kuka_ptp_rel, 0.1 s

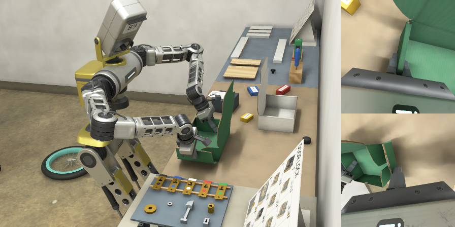R joints 96 60 -108 105 -72 57 -143, 439 -195 89, 6 43 -90, 2 -90 -43, 0. L joints 84 42 -110 118 -137 69 -90, 452 145 23, 49 0 -87, 0 -100 -1, 9. Torso joints 380. Base. Camera 836 -1519 989, -31 84 -46, 95 31 -6

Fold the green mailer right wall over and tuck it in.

R: PTP_REL {A1 0.64, A2 -0.95, A3 0.24, A4 0.85, A5 -1.22, A6 -0.34, A7 2.26}
R: GRIP(15.0)
L: GRIP(0.0)
